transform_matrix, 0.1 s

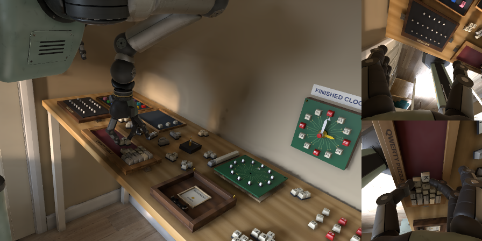R 338 -90 877, 4 -2 -100, 94 -32 5, 28, tips 0 -24 145, 23 78 145, 0 22 146, -23 83 143. L 477 321 1082, 0 0 -100, 0 -100 0, 126, tips 0 76 145, 23 -74 147, 0 -74 147, -23 -74 147. Base. Camera -318 -627 1317, 82 41 -39, 49 -86 12
right matrix: 0.325 0.945 0.044 0.338 0.946 -0.325 -0.018 -0.090 -0.003 0.047 -0.999 0.877; gripper: 0.028; thumb: 0.000 -0.024 0.145; index: 0.023 0.078 0.145; middle: 0.000 0.022 0.146; ring: -0.023 0.083 0.143
left matrix: 1.000 0.000 -0.002 0.477 0.000 -1.000 -0.001 0.321 -0.002 0.001 -1.000 1.082; gripper: 0.126; thumb: 0.000 0.076 0.145; index: 0.023 -0.074 0.147; middle: 0.000 -0.074 0.147; ring: -0.023 -0.074 0.147
base: 0.000 0.000 0.000

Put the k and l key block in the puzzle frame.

right matrix: 0.334 0.942 0.043 0.338 0.943 -0.334 -0.010 -0.090 0.005 0.044 -0.999 0.874; gripper: 0.014; thumb: 0.000 -0.016 0.142; middle: 0.000 0.010 0.142
left matrix: 1.000 0.000 -0.003 0.476 0.000 -1.000 0.000 0.321 -0.003 0.000 -1.000 1.082
